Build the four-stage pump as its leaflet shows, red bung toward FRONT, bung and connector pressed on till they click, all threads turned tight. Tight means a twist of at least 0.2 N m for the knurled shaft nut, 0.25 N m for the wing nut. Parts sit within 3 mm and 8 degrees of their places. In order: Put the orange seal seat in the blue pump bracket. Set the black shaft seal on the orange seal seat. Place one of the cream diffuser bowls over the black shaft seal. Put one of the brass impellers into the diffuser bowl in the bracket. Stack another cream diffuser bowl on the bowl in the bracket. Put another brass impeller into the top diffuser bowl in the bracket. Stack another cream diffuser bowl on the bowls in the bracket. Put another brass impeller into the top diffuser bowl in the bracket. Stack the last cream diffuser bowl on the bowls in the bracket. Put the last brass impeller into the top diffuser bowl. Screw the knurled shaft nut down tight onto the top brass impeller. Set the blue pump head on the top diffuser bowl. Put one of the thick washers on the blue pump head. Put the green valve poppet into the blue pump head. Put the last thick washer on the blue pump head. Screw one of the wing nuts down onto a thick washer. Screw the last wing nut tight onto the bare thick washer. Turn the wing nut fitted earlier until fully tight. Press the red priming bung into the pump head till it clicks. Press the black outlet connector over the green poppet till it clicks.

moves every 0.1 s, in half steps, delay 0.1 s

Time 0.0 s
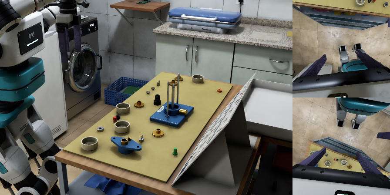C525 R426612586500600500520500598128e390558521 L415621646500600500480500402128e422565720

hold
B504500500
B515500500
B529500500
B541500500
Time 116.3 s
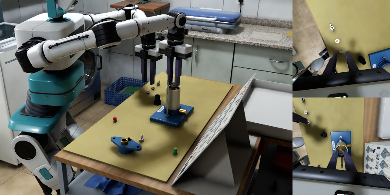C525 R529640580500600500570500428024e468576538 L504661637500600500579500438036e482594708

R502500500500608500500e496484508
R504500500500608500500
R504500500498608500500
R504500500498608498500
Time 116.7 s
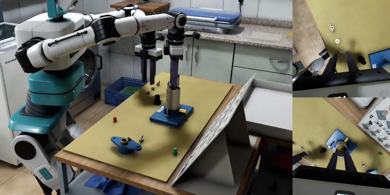C525 R529640580499600500494500400024e467573539 L504661637500600500579500438036e482594708

R504500500498608498500
R502500500500608500500
R502500500500608500500
R502500498498608500500
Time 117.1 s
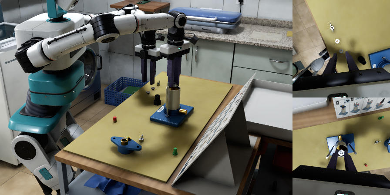C525 R529640580500600501422500438024e466571540 L504661637500600500579500438036e482594708

R502500498498608500500
R502500498498608500500e494482514
R502500498500608500500
R502500498500608500500
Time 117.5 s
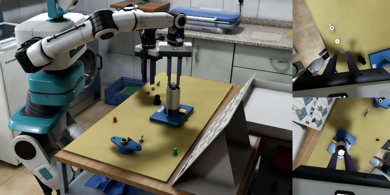C525 R530640580500600501401500516024e465568542 L504661637500600500579500438036e482594708

R500500498498582500510
R500500498498538500509
hold
hold
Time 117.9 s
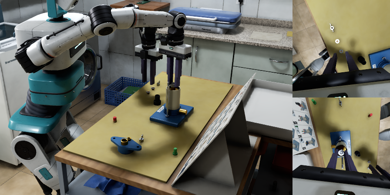C525 R530640580500600500427500568034e464566543 L504661637500600500579500438036e482594708

R500500502500498500500
hold
hold
R500500500
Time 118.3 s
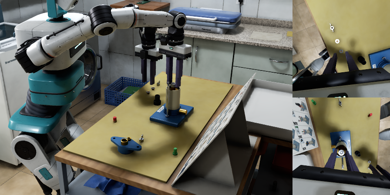C525 R530640580500600500426500568033e464566544 L504661637500600500579500438036e482594708

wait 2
R500500500500454500500
R500500500500408500500
R500500498500394500500
R500500498500392500500
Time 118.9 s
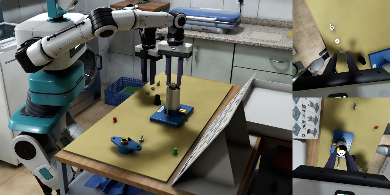C525 R530640580500600500408500538033e465567542 L504661637500600500579500438036e482594708

R500500500500392500500
R500500500500392500500
R500500500500392500500e504508498
R500500500500392500500
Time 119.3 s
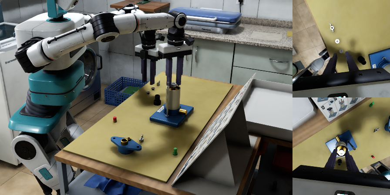C525 R530640580500600501415500448033e466571540 L504661637500600500579500438036e482594708

R500500500500392500500
R500502500500394500500
R500500500500394500500
R500500500500392500500
